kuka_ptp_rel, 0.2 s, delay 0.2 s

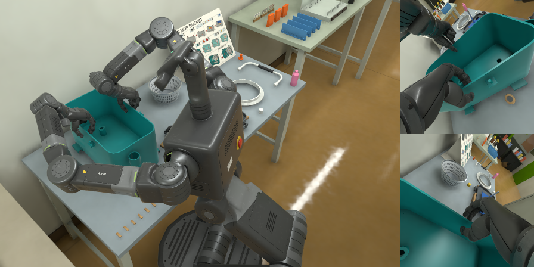R joints 126 23 -124 97 -68 103 -4, 455 -200 888, 0 0 -100, -43 -90 0, 24, tips 15 27 124, 23 68 125, 5 64 125, -10 41 60, -22 41 54. L joints 92 14 -72 61 110 -87 -68, 547 -3 888, 1 0 -100, 42 91 1, 22, tips 15 -28 124, 23 -65 125, 9 -65 125, -10 -40 61, -22 -41 54. Torso joints 194. Base. Camera -224 737 1848, 25 -66 -71, -94 -35 0

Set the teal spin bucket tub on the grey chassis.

R: PTP_REL {A1 2.14, A2 0.27, A3 0.97, A4 -1.36, A5 1.11, A6 2.52, A7 -1.85}
R: GRIP(30.1)
R: SET_thumb({thumb_x -0.1, thumb_y -1.1, thumb_z 0.0})
R: SET_index({index_x 0.0, index_y 1.6, index_z 0.0})
R: SET_middle({middle_x 0.3, middle_y 1.6, middle_z 0.0})
R: SET_ring({ring_x 0.0, ring_y 0.4, ring_z 0.9})
R: SET_little({little_x 0.0, little_y -0.8, little_z 1.0})
L: PTP_REL {A1 2.75, A2 0.23, A3 -0.92, A4 -0.03, A5 2.14, A6 -0.35, A7 1.52}
L: GRIP(29.2)
L: SET_thumb({thumb_x 0.0, thumb_y 1.6, thumb_z -0.1})
L: SET_index({index_x 0.1, index_y -1.4, index_z -0.1})
L: SET_middle({middle_x -0.2, middle_y -1.5, middle_z 0.0})
L: SET_ring({ring_x 0.1, ring_y 0.3, ring_z 1.5})
L: SET_little({little_x -0.4, little_y -0.1, little_z 1.0})
SET_torso({t1 -1.1})
